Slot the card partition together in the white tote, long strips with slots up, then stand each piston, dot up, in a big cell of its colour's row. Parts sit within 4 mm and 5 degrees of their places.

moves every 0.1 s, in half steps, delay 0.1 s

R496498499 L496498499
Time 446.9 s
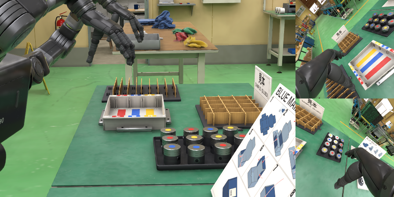C515 R471554554500600500598500481096t515488623i521606624m504606625r487607622l472604602e423521484 L474555669500600500402500519096t515512623i521394624m504394625r487393622l472396602e407562704

B501504505
B503513517
R499498502 L499498502 B505526535
B506539551
L502502512 B507548562
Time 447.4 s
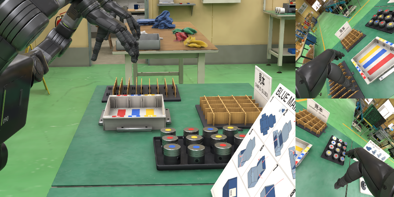C515 R474554566500600501599500488096t515488623i521606624m504606625r487607622l472604602e429521492 L470554681500600500401500513096t515512623i521394624m504394625r487393622l472396602e403563711

B507553569
B507554570
B507551566
B507544558
B506533545
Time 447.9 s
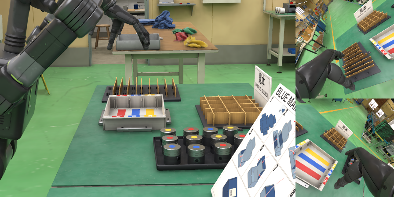C515 R479554625500600499599500513096t515488623i521606624m504606625r487607622l472604602e456521543 L446555735500600499401500487096t515512623i521394624m504394625r487393622l472396602e371562746

B504521528
hold
hold
hold
hold
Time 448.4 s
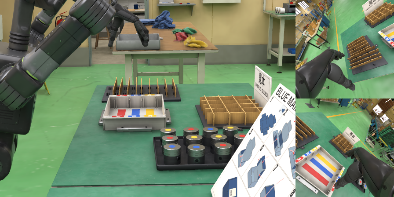C515 R479553634500600500598500518096t515488623i521606624m504606625r487607622l472604602e460521551 L440554742500600500402500482096t515512623i521394624m504394625r487393622l472396602e365562751

hold
hold
hold
hold
hold
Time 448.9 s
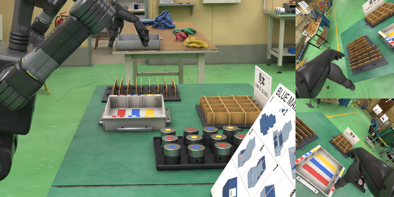C515 R479554635500600500598500518096t515488623i521606624m504606625r487607622l472604602e460521552 L440555743500600499402500482096t515512623i521394624m504394625r487393622l472396602e365562751

hold
hold
hold
Li501500500r500513502l500503502
Li502500500m501500500r501546492l502524507
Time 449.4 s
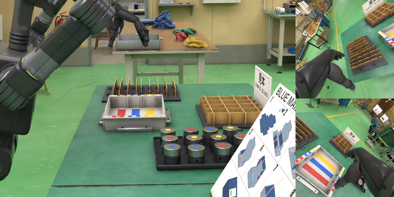C515 R479554635500600500598500518096t515488623i521606624m504606625r487607622l472604602e460521552 L440555743500600500402500482096t515512623i521394624m504394625r487395622l472396602e365562751

Lm502500500r502562468l506556494
Li502500500r502551450l507562465
Lr501522456l504540454
Lr501505477l502511463
Ll501500487
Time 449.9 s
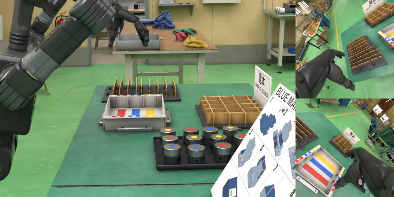C515 R479554635500600500598500518096t515488623i521606624m504606625r487607622l472604602e460521552 L440555743500600500402500482096t515512623i524395624m506394625r489460571l478462565e365562751

Lt500499500i500503501m500501500r501500495l501499494
R499498492 Lt500494501i500510501m500507500
R502498483 Lt500489501i500515501m500512500l500499498
R506498466 Lt500485501i500512500m500512500
R511498448 Lt500487500i500510499m500512500
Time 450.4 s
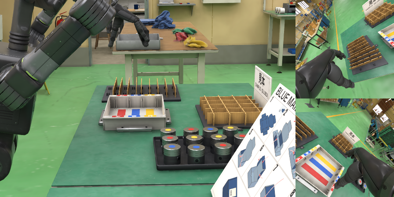C515 R479554633500600500598500518096t515488623i521606624m504606625r487607622l472604602e460522551 L440555743500600500402500482084t515504624i524407626m506403625r490460567l479461560e365562751

R514498430 Lt500488500i500511500m500512500
R517498417 Lt500487500i500512500m500512500
R521496404 Lt500486500i500513500m500512500
R522496397 Lt500488500i500512500m500512500
R524498391e477534408 Lt500490500i500512500m500512500
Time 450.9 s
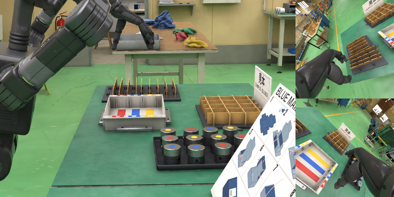C515 R484553614500600500598500518096t515488623i521606624m504606625r487607622l472604602e459527535 L440555743500600500402500482046t515484624i524424625m506421625r490460567l479461560e365562751

R524500391e471536411 Lt500491500i500512500m501512500
R523498395e471538421 Lt500491500i500505500m501512500
R522498402e473540431 Lt500491500i500505500m500505500
R519498415e477536445 Lt500497500i500503500m500505500
R515498428e476528455 Lt500496500
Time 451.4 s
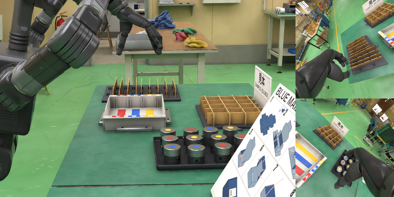C515 R490553587500600500598500518096t515488623i521606624m504606625r487607622l472604602e452538511 L440554743500600500402500482018t515470624i524438626m506436625r490460567l479461560e365563751

R511498445 Lt500496499i499503499m500504499r500500499
R506498463 Lt500499500i500501500m500501500
R503498481 Lt500499500i500499500
Li500499500
R500498497
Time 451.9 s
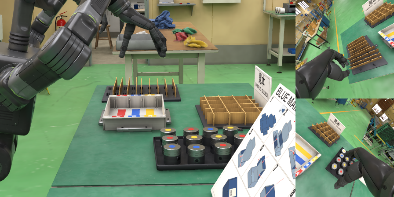C515 R492554579500600500598500518096t515488623i521606624m504606625r487607622l472604602e449541506 L440554743500600500402500482014t515468624i523439625m507439625r490460566l479461560e365563751

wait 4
R497498497 L498496496
hold
hold
R498498496 L497496497
hold
hold
R498498499 L500498497
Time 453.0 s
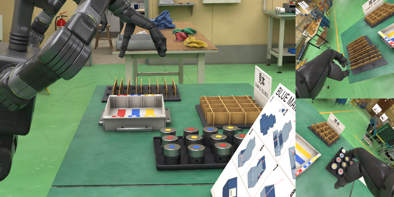C515 R492553578500600500598500518096t515488623i521606624m504606625r487607622l472604602e449542506 L440554742500600500402500482014t515468624i523439625m507439625r490460566l479461560e365562751

L507504495502502501500
L521518489503504503500
L537536479503508505500e497486497
L549556468503512508500e495480496
L551574463503514508500e495472493
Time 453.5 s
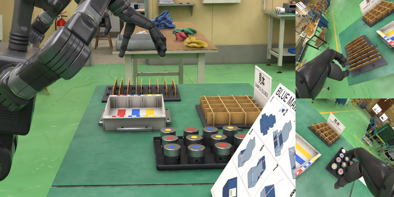C515 R492553578500600500598500518096t515488623i521606624m504606625r487607622l472604602e449541506 L446561739496600502401496487014t515468624i523439625m507439625r490460566l479461560e365559751

L550590461502514510500e495474493
L540594463498512509500e495476493
L527594466495512509500e498478493
L515580471493508508500e495480493
L506560478495506506500e497486495
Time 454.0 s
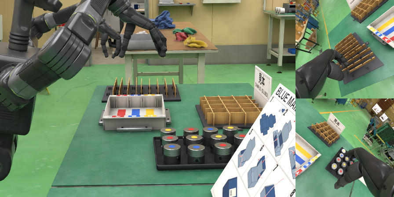C515 R492553578500600500598500518096t515488623i521606624m504606625r487607622l472604602e449541506 L455584731487599501401487497014t515468624i523439625m507439626r490460566l479461560e364552749

L501534487e497494497
L498514493
hold
hold
hold
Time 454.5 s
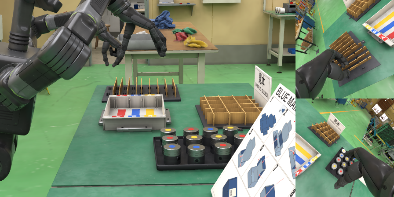C515 R492553578500600500598500518096t515488623i521606624m504606625r487607622l472604602e449541506 L455588729486599500401486499014t515468624i523439625m507439625r490460566l479461560e363552749

L500514500
L500530500
L498542499
L498542499
L498542499
L498542499
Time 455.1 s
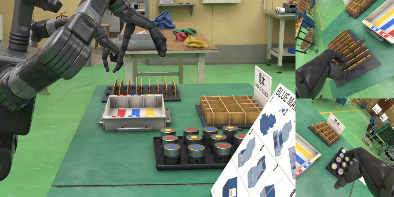C515 R492553578500600500598500518096t515488623i521606624m504606625r487607622l472604602e449541506 L455597729486599500401486499014t515468624i523439625m507439626r490460566l479461560e363558750

L498542499
L497540500
L497530500500500500500
L498518499
L498508499
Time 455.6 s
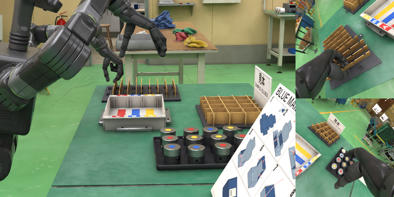C515 R492553578500600500598500518096t515488623i521606624m504606625r487607622l472604602e449541506 L455607730486599500401486499014t515468624i523439625m507439626r490460566l479461560e362560750

L500504500
L499500504
L499500510
L497498521
L499498531
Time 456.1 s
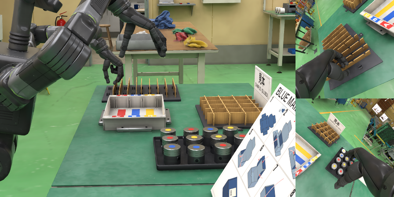C515 R492553578500600500598500518096t515488623i521606624m504606625r487607622l472604602e449541506 L455608731486599500401486499013t515468624i523439625m507439625r490460566l479461560e362559750

L498498538i501500501
L497498543
L497498543
L498498538
L499500528i500499500
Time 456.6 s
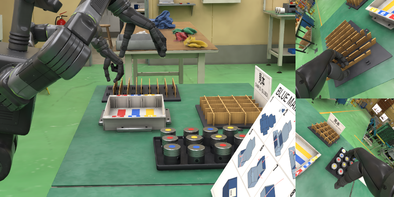C515 R492553578500600500598500518096t515488623i521606624m504606625r487607622l472604602e449541506 L455608741486599500401486499013t515468624i524440626m507439625r490460566l479461560e360558749

L498498517
L498494509
L500488503i500498500
L501480508503500500500
L500478521507502498500i499500500
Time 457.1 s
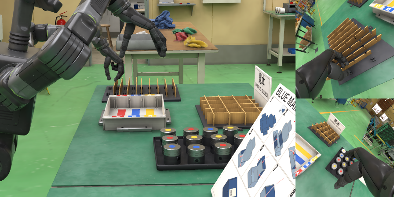C515 R492553578500600500598500518096t515488623i521606624m504606625r487607622l472604602e449541506 L455607745486599500401486499014t515468624i524439625m507439625r490460566l479461560e360558750

L503482542512504495500
L505488561516504490500i500501500
L506494575519506490500
L504496581521506489500
L505498573519506490500
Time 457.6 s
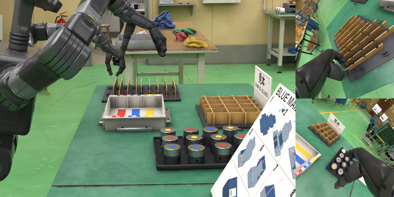C515 R492553578500600500598500518096t515488623i521606624m504606625r487607622l472604602e449541506 L457604759492599512400492502014t515468624i524439625m507439625r490460566l479461560e359558749

L504498562516504490500
L503498545514504493500
L502498531511502494500
L500498516
L499496504
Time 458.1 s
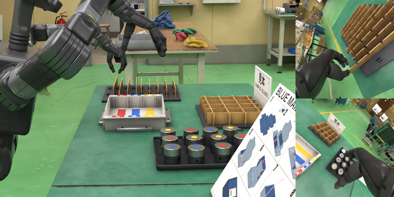C515 R492553578500600500598500518096t515488623i521606624m504606625r487607622l472604602e449541506 L458604772499597523400498504014t515468624i524439625m507439625r490460566l479461560e359558749

hold
hold
L500500497492500506500
L503502497482500511500
L504504498477498514500
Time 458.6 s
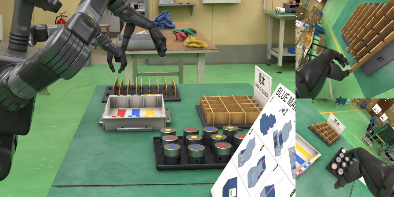C515 R492553578500600500598500518096t515488623i521606624m504606625r487607622l472604602e449541506 L458605773496598518400495504014t515468624i524439625m507439625r490460566l479461560e361561750

L503504500477498514500
L501504498477498514500
L498506499478498513500
L500512497486498509500e544574504
L500516497495500506500e518532500
